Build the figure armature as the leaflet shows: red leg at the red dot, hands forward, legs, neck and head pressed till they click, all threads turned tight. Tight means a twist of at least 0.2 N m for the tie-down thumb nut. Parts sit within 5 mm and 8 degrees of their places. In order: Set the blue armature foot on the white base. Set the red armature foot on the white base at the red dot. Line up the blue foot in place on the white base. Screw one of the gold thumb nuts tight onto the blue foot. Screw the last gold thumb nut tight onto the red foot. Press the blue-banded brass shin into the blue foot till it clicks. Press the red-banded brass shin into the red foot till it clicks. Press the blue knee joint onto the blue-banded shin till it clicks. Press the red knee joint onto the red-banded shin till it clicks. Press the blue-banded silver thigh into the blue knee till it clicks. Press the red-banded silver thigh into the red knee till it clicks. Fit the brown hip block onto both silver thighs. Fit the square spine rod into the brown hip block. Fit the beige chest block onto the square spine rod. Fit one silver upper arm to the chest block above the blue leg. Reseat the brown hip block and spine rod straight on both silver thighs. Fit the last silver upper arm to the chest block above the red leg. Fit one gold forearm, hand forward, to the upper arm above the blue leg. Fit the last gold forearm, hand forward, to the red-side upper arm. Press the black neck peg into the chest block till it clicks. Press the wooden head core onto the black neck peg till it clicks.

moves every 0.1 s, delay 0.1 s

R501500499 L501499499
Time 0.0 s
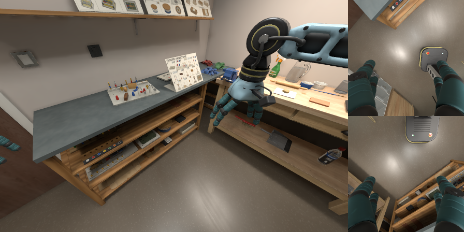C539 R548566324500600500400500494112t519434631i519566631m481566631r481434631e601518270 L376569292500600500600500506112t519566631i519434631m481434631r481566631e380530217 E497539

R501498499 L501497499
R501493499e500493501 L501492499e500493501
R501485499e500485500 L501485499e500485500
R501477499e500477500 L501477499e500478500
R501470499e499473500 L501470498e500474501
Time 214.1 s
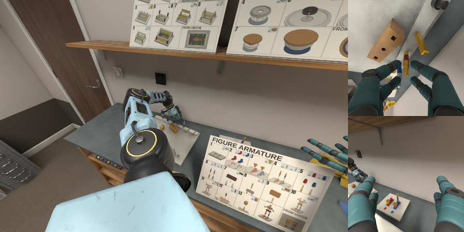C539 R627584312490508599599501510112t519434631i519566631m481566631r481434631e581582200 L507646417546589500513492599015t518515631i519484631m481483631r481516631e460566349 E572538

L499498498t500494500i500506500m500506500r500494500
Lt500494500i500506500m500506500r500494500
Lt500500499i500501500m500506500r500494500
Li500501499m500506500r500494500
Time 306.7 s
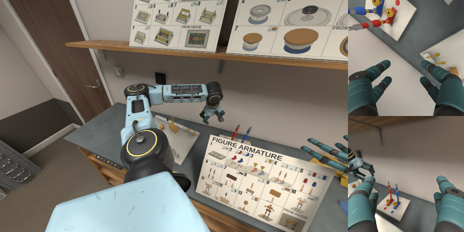C539 R627583312490508599599501510112t519434631i519566631m481566631r481434631e580582201 L549610380524590536410535473057t518536631i519463631m481463631r481537631e459563350 E572538

L427518505485464491500e450519466
L427520505485464492500
L428521505486464492500
L428522505486464493500e464513461
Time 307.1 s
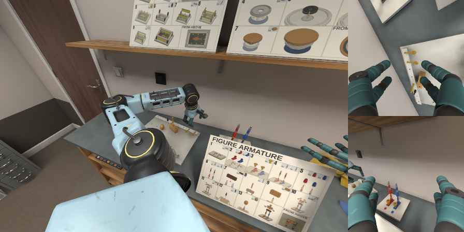C539 R627584312490508599599501510112t519434631i519566631m481566631r481434631e580582201 L524617382521593530434536434057t518536631i519463631m481463631r481537631e441570338 E572538

L429523505487464494500e470513462
L429524505487464494500e476513464
L430526505488463495500e480510467
L431528505488463496500e484510470
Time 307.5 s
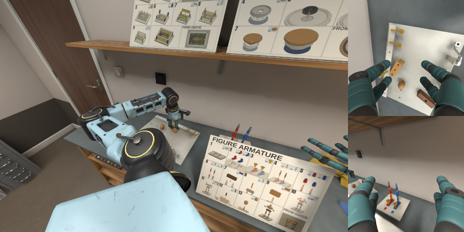C538 R627584312490508599599501510112t519434631i519566631m481566631r481434631e580582201 L500625384518596523472527408057t518536631i519463631m481463631r481537631e430574324 E572538

L432529505488463497500e486496477
L433529505488464497500e488478486
L435529505489465498500e490465493
L438529504491467498500e495465500
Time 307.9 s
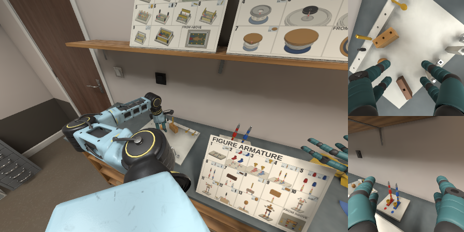C538 R627583312490508599599501510112t519434631i519566631m481566631r481434631e581582201 L477635386515598515515513402057t518536631i519463631m481463631r481537631e424574315 E572538

L445530504492470499500e500472506
L453529503494475500500e503480509
L467526502496483500500e505487511
L479521501498490500500e504494508
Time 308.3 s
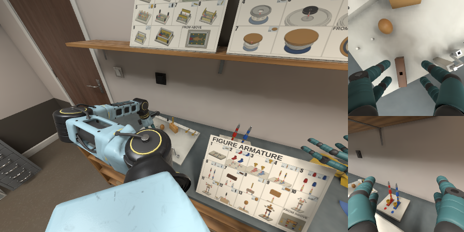C538 R627583312490508599599501510112t519434631i519566631m481566631r481434631e581582201 L458646388513599509550502413057t518536631i519463631m481463631r481537631e424564316 E572538

L490513500500495500500
hold
hold
hold
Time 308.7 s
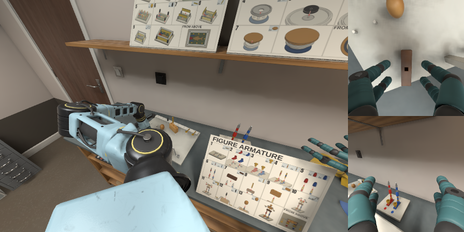C539 R627583312490508599599501510112t519434631i519566631m481566631r481434631e581582201 L452651388512599509558500418057t518536631i519463631m481463631r481537631e424562318 E572538

L500505498500500501500t500495500i500505500m500505500r500495500
L500511498
L500515499t500495500i500505500m500505500r500495500
L500516499t500495500i500505500m500505500r500495500
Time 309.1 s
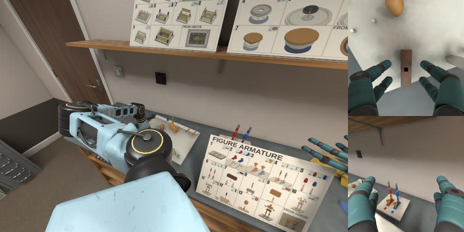C538 R627583312490508599599501510112t519434631i519566631m481566631r481434631e581582201 L452653388511599509558501418051t518533631i519466631m481466631r481534631e425562319 E572538

L500513499t500495500i500505500m500505500r500495500
L500510498t500495500i500505500m500505500r500495500
L499505499t500495500i500505500m500505500r500495500
L499502499t500495500i500505500m500505500r500495500
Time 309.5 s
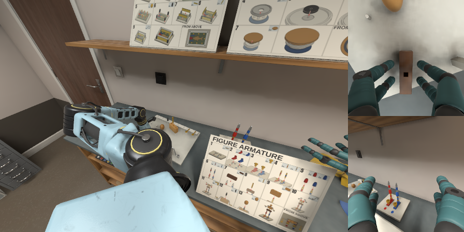C539 R627583312490508599599501510112t519434631i519566631m481566631r481434631e581582201 L453658388511599508558501418041t518528631i519471631m481471631r481529631e426564320 E572538

Lt500495500i500505500m500505500r500495500
Lt500495500i500505500m500505500r500495500
Lt500495500i500505500m500505500r500495500
Lt500495500i500505500m500505500r500495500
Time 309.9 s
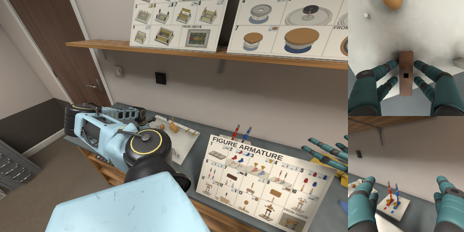C538 R627583312490508599599501510112t519434631i519566631m481566631r481434631e581582201 L453659388511599509558501418029t518522631i519476631m481476631r481524631e426565320 E572538

Lt500495500i500505500m500505500r500495500
Lt500495500i500505500m500505500r500495500
Lt500501500i500501500m500505500r500495500
Lt500496499i500507498m500506498r500494498
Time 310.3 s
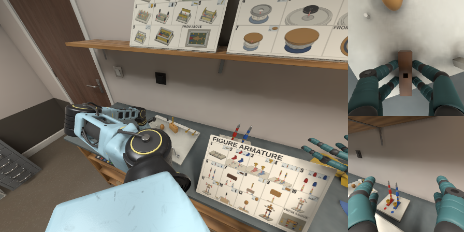C538 R627583312490508599599501510112t519434631i519566631m481566631r481434631e581582201 L453658388511599509558501418021t518517631i519480632m481481631r481519631e426565320 E572538

L500495499t500487495i500521492m500520492r500481492
L501487499t500478489i500532483m500531483r500469483
L507476500500501500500t500476488i500535480m500534480r500466480
L517465503
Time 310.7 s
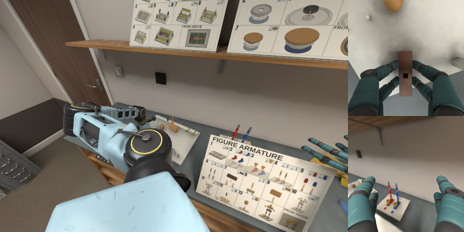C539 R627583312490508599599501510112t519434631i519566631m481566631r481434631e581582201 L453656388511599509558501418017t518516630i519482631m481483631r481517631e426564320 E572538

L531460506500502500500i500535480
L544460509500502500500
L554465512499503500500e514493521
L560469514499503500500e520498528
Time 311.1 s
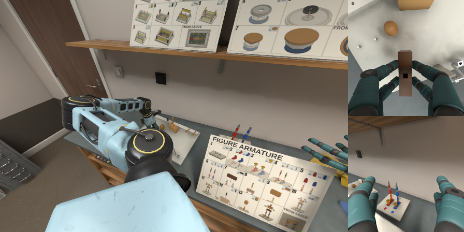C538 R627583312490508599599501510112t519434631i519566631m481566631r481434631e581582201 L464643391511599509556501417017t518515630i519482631m481483631r481516630e427559322 E572538

L565474515500503500500e525501532
L568477515500503500500
L570479514500504499500
L572479513500504499500
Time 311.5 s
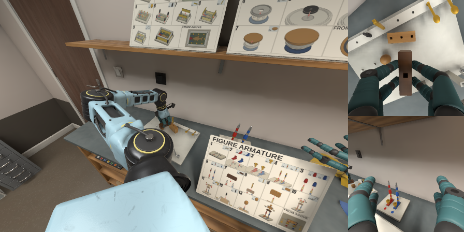C539 R627583312490508599599501510112t519434631i519566631m481566631r481434631e581582201 L486635396510599507553501415017t518515630i519482631m481483631r481516630e434558332 E572538

L573480511500505500500
L573480509501506500500
L573480505501508500500
L573479502501509500500
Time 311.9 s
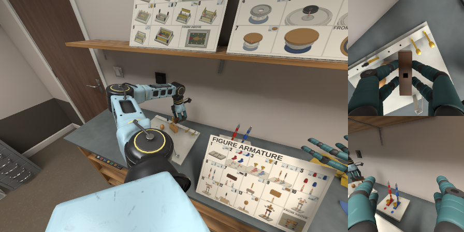C539 R627583312490508599599501510112t519434631i519566631m481566631r481434631e580582201 L511628401510599506547501412017t518515630i519482631m481483631r481516630e448559344 E572538

L574478498500510500500
L573478494500512500500
L573477488500514499500
L571477483501516499500
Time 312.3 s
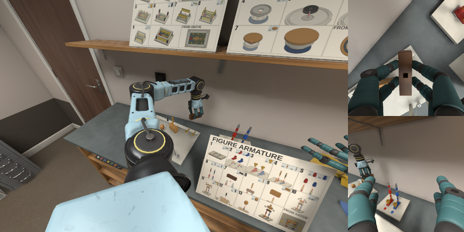C539 R627583312490508599599501510112t519434631i519566631m481566631r481434631e580582200 L536621401511599504536500407017t518515630i519482631m481483631r481516630e466561352 E572538

Re499498502 L569477477501518500500e556498505
L567477472501519500500e556495502
L565476467500521499500
L563476463500522499500
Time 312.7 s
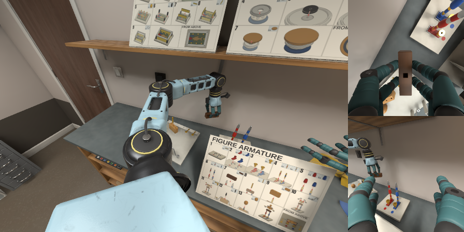C539 R627584312490508599599501510112t519434631i519566631m481566631r481434631e580582200 L560614393511599502515500401017t518515630i519482631m481483631r481516630e485561354 E572538

L561477461500523499500
L560479460500523499500
L557483461500523499500
L553488463500521498500
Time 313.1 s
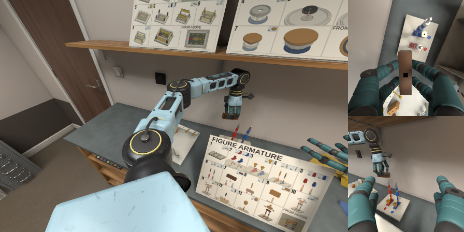C539 R626584312490508599599501510112t519434631i519566631m481566631r481434631e580582200 L582607381512599498488499401017t518515630i519482631m481483631r481516630e502559352 E572538

L544495469501517498500
L530504477501512498500
L517508486501507499500
L507506493500504499500
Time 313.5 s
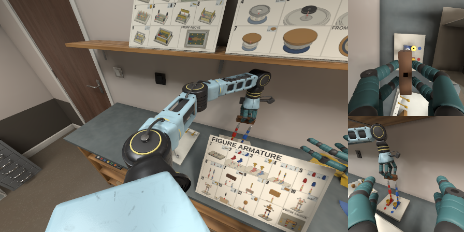C538 R626584312490508599599501510112t519434631i519566631m481566631r481434631e580582201 L596606371513599496469500405017t518515630i519482631m481483631r481516630e517558346 E572538

hold
hold
hold
hold
L498499497501500500500
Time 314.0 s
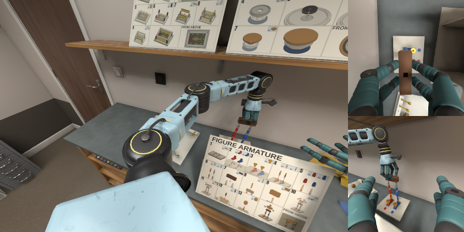C539 R626584312490508599599501510112t519434631i519566631m481566631r481434631e580582200 L598607371513599495466500406017t518515630i519482631m481483631r481516630e519559345 E572538

L497500497501501500500
L497501497
L498503498
L498504498
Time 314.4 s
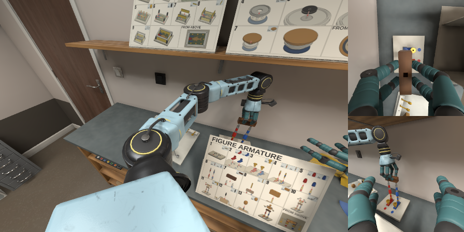C539 R626584312490508599599501510112t519434631i519566631m481566631r481434631e580582200 L597607370513599496466501406017t518515630i519482631m481483631r481516630e518559346 E572538

L499505498
L499505498
L499505498
Re499499503 L498505498e502499499
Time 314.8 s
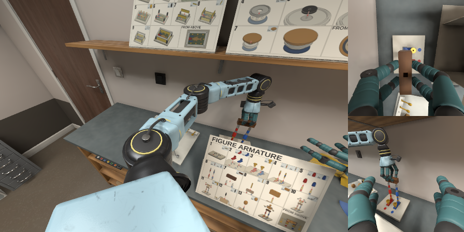C539 R626584312490508599599501510112t519434631i519566631m481566631r481434631e580582200 L597610370513599496466501406017t518515630i519482631m481483631r481516630e518560346 E572538

L498505498
L498504498
L499505498
L499505498
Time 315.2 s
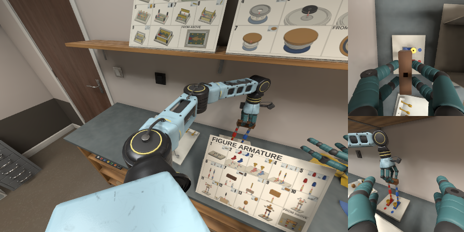C539 R626584312490508599599501510112t519434631i519566631m481566631r481434631e580582200 L597611370513599496466501406017t518515630i519482631m481483631r481516630e517560346 E572538

L499505499
hold
hold
hold
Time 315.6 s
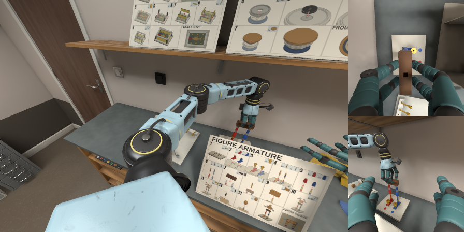C538 R626584312490508599599501510112t519434631i519566631m481566631r481434631e580582201 L597613370513599496466501406017t518515630i519482631m481483631r481516630e518560346 E572538

Lt500489496i500520492m500519492r500482493
Lt500501500i500501500m500501500r500501500
Lt500502500i500498500m500498500r500502500
Lt500504500i500496500m500496500r500504500
Lt500510500i500490500m500490500r500509500
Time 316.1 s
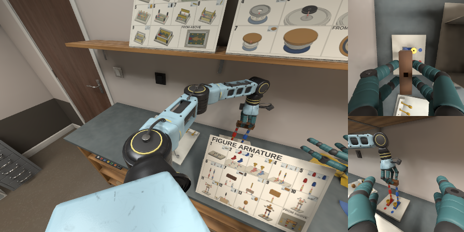C538 R626584312490508599599501510112t519434631i519566631m481566631r481434631e580582201 L597613371513599496466501406021t518518631i519481631m481481631r481519631e518560346 E572538

Lt500512500i500489499m500489500r500511500
Lt500508500i500493500m500493500r500508500
Lr500504500
hold
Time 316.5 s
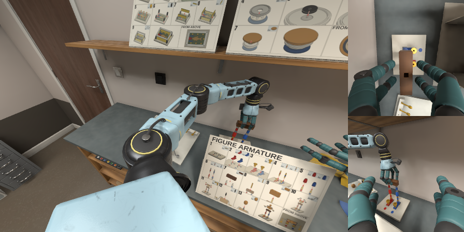C539 R626584312490508599599501510112t519434631i519566631m481566631r481434631e580582200 L597613370513599496466501406041t518529631i519471631m481472631r481528631e518560346 E572538

Li500501500
L499494498
L498486498
L491477499501500500500
L478472503501501501500
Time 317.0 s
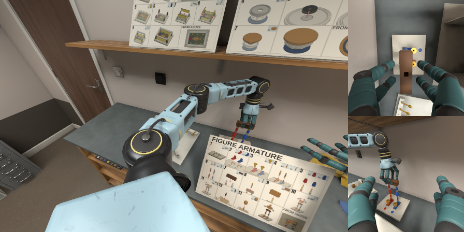C539 R626584312490508599599501510112t519434631i519566631m481566631r481434631e580582200 L597612370513599496466501406041t518529631i519471631m481471631r481529631e518560346 E572538

L462476508501501502500
L445489512501501503500
L434502515502501504500
L428511517502501504500
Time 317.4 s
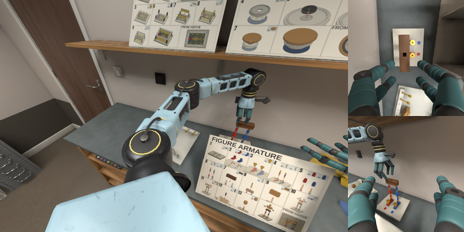C538 R626584312490508599599501510112t519434631i519566631m481566631r481434631e580582201 L587604373512599497465502406041t518529631i519471631m481471631r481529631e507558351 E572538

L427516518502501506500
L427518520503501507500
L427519522504502508500
L428520525504502510500
